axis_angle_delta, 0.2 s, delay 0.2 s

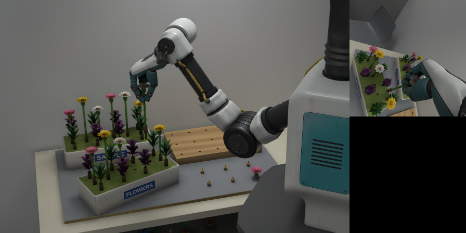R 571 -279 292, 3 -6 -100, 99 14 2, 0, tips 15 41 123, 24 53 125, 6 49 122, -10 42 56, -22 41 51. Base. Camera -162 1010 989, 40 -80 -46, -90 -44 -2

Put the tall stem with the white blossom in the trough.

position: -0.3 0.6 -6.1; rotation: 0.13 0.10 0.99 3.9; thumb: 0.2 0.8 -0.3; index: -0.1 -0.3 -0.1; middle: -0.1 -0.1 -0.1; ring: 0.0 0.1 -0.1; little: 0.0 0.0 0.0
